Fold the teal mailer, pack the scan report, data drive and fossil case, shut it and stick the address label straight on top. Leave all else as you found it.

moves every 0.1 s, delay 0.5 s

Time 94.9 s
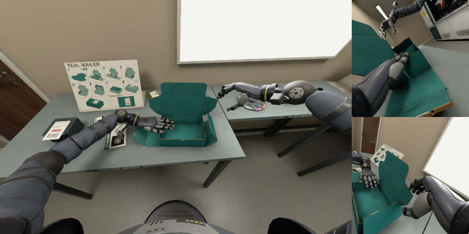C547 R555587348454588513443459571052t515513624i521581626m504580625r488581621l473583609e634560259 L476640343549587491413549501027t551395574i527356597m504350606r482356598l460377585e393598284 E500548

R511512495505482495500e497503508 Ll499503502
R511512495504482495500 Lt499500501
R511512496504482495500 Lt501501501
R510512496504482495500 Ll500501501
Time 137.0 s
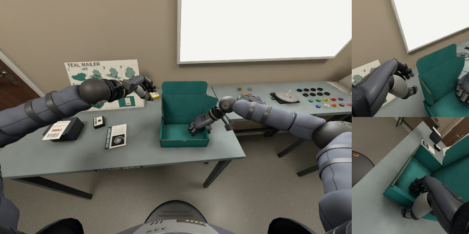C547 R533636341507600501400507498062t515508624i521585625m504586625r488586621l473588609e612571294 L476576355544584532487541410024t515473624i521435625m504433625r488432622l472430609e379562286 E500548

L536478506508492511500e553474526
L529484505506494509500
L517490504504497505500
Rm501503502 L506497503
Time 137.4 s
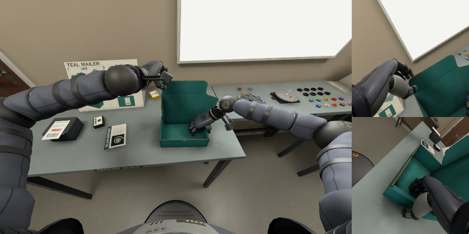C547 R533636341506600501400506498062t515508624i522585626m504586625r488586621l473588609e612571293 L493563357523584550489553416026t515474624i521433626m504433625r488432622l472430609e399554306 E500548

Ri499498500 L500501503
Ri499499500m500502502 L499502503500500500500
L501502503
hold
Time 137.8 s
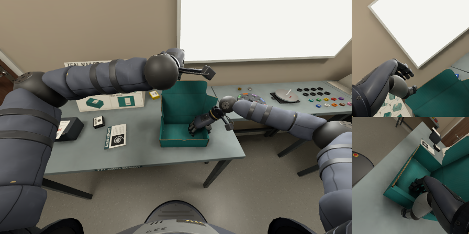C547 R533636341506600501400506498063t515508624i521585626m505588625r488586621l473588609e611571294 L504554358508580559489560420026t515474624i521433626m504433625r488432622l472430609e417545314 E500548

Rm500502501 L501508508499499500500
Ri499501499m499501501 L501519516497497500500
L502526518497496500500
Ri500501500 L502528514498497500500
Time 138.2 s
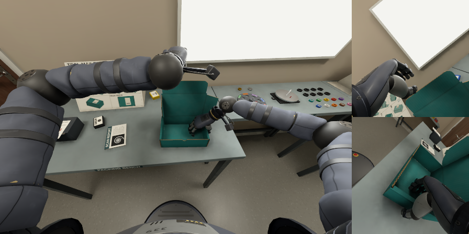C547 R533636341506600501400506498062t515508624i521584626m505587626r488586621l473588609e612571294 L505554358508580560489560421026t515474624i521433626m504433625r488432622l472430609e418545314 E500548

L502527508500498500500e501511501
Ri500501501m499500502 L501526504
L500517502
Ri501502500 L500508501
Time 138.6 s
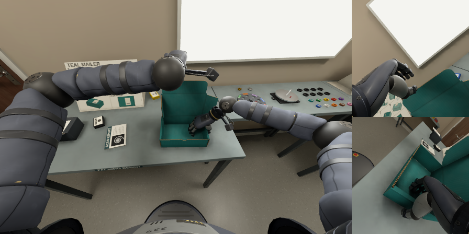C547 R533636341506600501400506498062t515508624i520584625m504587625r488586621l473588609e612571294 L505561362506582558492558419026t515474624i521433626m504433625r488432622l472430609e420548315 E500548

Ri501502500m499499502 L500503502500500500500
L501502502
Ri501502501
Ri501503501 Lt500495500i500506500m500504500r500505500l500505500
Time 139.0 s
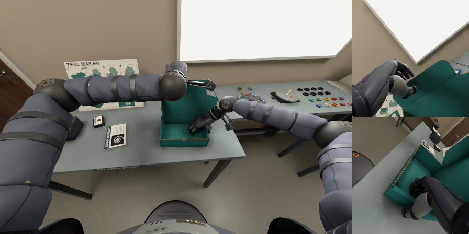C547 R533635341506600501400506498063t515508624i520584625m504587625r488586621l473588609e612571294 L505570364505581558494558419026t515474624i521433626m504433625r488432622l472430609e420552315 E500548

Rm499498502
R505514500 Lt500495500i500507499m500505500r500506500l500505500
Lt500496500i500507499m500505500r500506500l500505500
Ri502504501 Lt500496500m500505500r500506500l500505500
Rm498497502 Lt500496500i500504500m500505500r500506500l501505500
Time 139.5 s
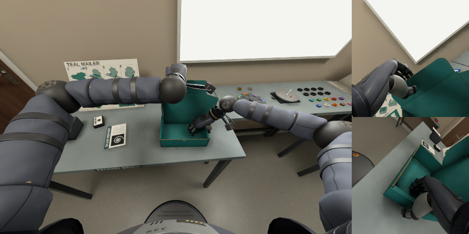C547 R533635341506600502400506498062t515508624i520584625m504587625r488586621l473588609e612571294 L505570364505581558494558419026t515474624i521433626m504433625r488432622l472430609e420553315 E500548

Ri502504500 Lt500495500i500504500m500505500r500506500l501505500
Lt499500500i500504500m500505500r500506500l500505500
Ri502505499m498496501 Lt500501500i500499500m500505500l500505500
Lm500505500l500499500
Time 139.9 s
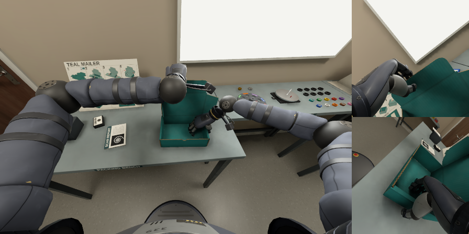C547 R533635341506600501400506498062t515508624i520584626m505587625r488586621l473588609e612571294 L505570363505581558494558419013t515468624i521443625m504439625r488440622l472437609e420553315 E500548

Lt501490497i499504498m500500499r500503500l500501500
Ri500503500m499496501 Lt501479494i499510497m500502498l500502499
Lt503471488i499515494m500504496r501505498
Lt503472488i499515494l501503499
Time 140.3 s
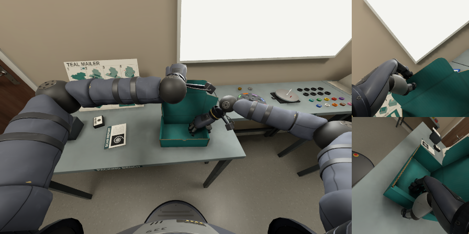C547 R533635341506600501400506498063t515508624i521585626m504587626r488586621l473588609e612571294 L505570363505581558494558419007t515467625i522445626m504445625r487448622l472443609e420553315 E500548

Ri500502500m499495501 L500502502501500499500t503472488m500505498r501506497
L501502498506500499500
L501504494510500499500
Ri499502500 L501505491511499499500m501504498
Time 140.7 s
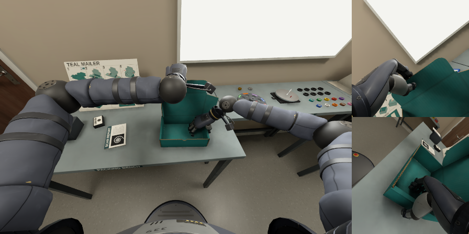C547 R533635341506600502400506498063t515508624i522586625m504587625r488586621l473588609e612571294 L505570363505581558493558419002t515464624i521447625m504448624r487449623l472444609e420553315 E500548

L501506490511499499500
Rt500500501 L501509491511499499500
L501511492510500499500
Rt500500501i499501501m500494502 L501513492509500499500e504508500
